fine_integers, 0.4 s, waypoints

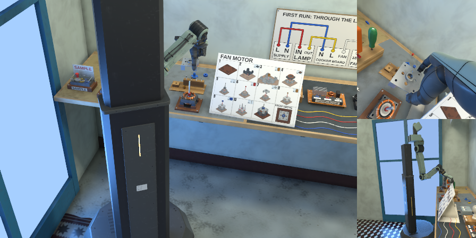R 313 -394 212, 2 1 -100, 90 -44 2, 49, tips 19 10 149, 19 102 150, 8 54 76, -14 52 68. Base. Camera -1432 219 1183, 78 -24 -58, -28 -96 1
31287,-39366,21242,26675,16537,396,4880,1917,1006,14864,1937,10218,14985,799,5373,7591,-1426,5214,6754,0,0,0

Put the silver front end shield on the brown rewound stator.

24793,-38025,18492,27143,16063,325,3373,2174,4273,14366,2270,6937,14497,800,5297,7652,-1379,5150,6783,1,1,3
